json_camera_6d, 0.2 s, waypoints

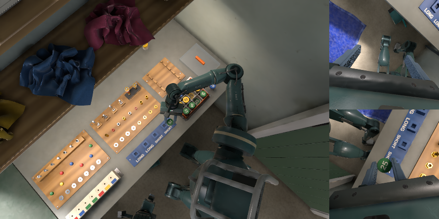R 29 65 1141, -6 71 70, -100 -10 2, 35. L -79 438 934, 1 22 98, 38 -90 20, 110. Base. Camera 1239, 0 -23 -97
{"right": {"position": [0.029, 0.065, 1.141], "rotation": [-0.083, 0.694, -0.715, -0.995, -0.097, 0.021], "gripper": 0.035}, "left": {"position": [-0.079, 0.438, 0.934], "rotation": [-0.927, -0.364, 0.092, 0.375, -0.905, 0.201], "gripper": 0.110}, "base": [0.000, 0.000, 0.000]}

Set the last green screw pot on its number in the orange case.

{"right": {"position": [0.115, -0.007, 1.158], "rotation": [-0.054, 0.696, -0.716, -0.998, -0.063, 0.013], "gripper": 0.029}, "left": {"position": [-0.079, 0.438, 0.934], "rotation": [-0.927, -0.364, 0.089, 0.375, -0.904, 0.207], "gripper": 0.110}, "base": [0.000, 0.000, 0.000]}
